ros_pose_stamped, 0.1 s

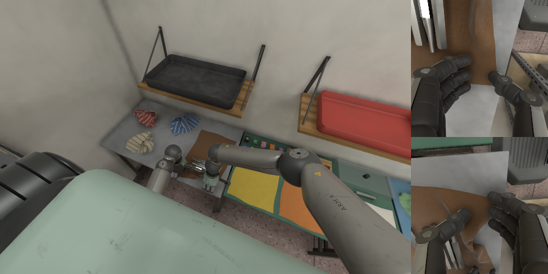R 378 107 23, -4 1 -100, -100 0 4, 24, tips 0 -22 145, 23 20 147, 0 20 147, -23 20 147. L 378 294 20, 3 0 -100, -100 0 -3, 24, tips 0 22 145, 23 -20 147, 0 -20 146, -23 -19 146. Base. Head 23 54. Camera 121 30 846, 53 22 -81, 39 -92 0
right_pose: {position: {x: 0.3776, y: 0.1067, z: 0.0225}, orientation: {x: 0.708, y: -0.706, z: -0.019, w: 0.009}}
right_gripper: {position: 0.0236}
right_thumb: {thumb_x: 0.0000, thumb_y: -0.0215, thumb_z: 0.1447}
right_index: {index_x: 0.0230, index_y: 0.0198, index_z: 0.1469}
right_middle: {middle_x: 0.0000, middle_y: 0.0198, middle_z: 0.1469}
right_ring: {ring_x: -0.0230, ring_y: 0.0198, ring_z: 0.1469}
left_pose: {position: {x: 0.3781, y: 0.2945, z: 0.0202}, orientation: {x: -0.708, y: 0.707, z: -0.010, w: 0.010}}
left_gripper: {position: 0.0239}
left_thumb: {thumb_x: 0.0000, thumb_y: 0.0215, thumb_z: 0.1449}
left_index: {index_x: 0.0230, index_y: -0.0205, index_z: 0.1469}
left_middle: {middle_x: 0.0000, middle_y: -0.0200, middle_z: 0.1463}
left_ring: {ring_x: -0.0230, ring_y: -0.0195, ring_z: 0.1463}
base: {forward: 0.0000, left: 0.0000, turn_left: 0.000}
head: {pan: 0.397, tilt: 0.950}

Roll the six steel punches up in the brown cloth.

right_pose: {position: {x: 0.3775, y: 0.1070, z: 0.0188}, orientation: {x: 0.708, y: -0.706, z: -0.019, w: 0.008}}
right_thumb: {thumb_x: 0.0000, thumb_y: -0.0210, thumb_z: 0.1445}
right_index: {index_x: 0.0230, index_y: 0.0195, index_z: 0.1462}
right_middle: {middle_x: 0.0000, middle_y: 0.0195, middle_z: 0.1462}
right_ring: {ring_x: -0.0230, ring_y: 0.0195, ring_z: 0.1462}
left_pose: {position: {x: 0.3779, y: 0.2949, z: 0.0168}, orientation: {x: -0.707, y: 0.707, z: -0.010, w: 0.011}}
left_gripper: {position: 0.0240}
left_thumb: {thumb_x: 0.0000, thumb_y: 0.0216, thumb_z: 0.1444}
left_index: {index_x: 0.0230, index_y: -0.0204, index_z: 0.1470}
left_middle: {middle_x: 0.0000, middle_y: -0.0203, middle_z: 0.1463}
left_ring: {ring_x: -0.0230, ring_y: -0.0197, ring_z: 0.1464}
head: {pan: 0.395, tilt: 0.948}
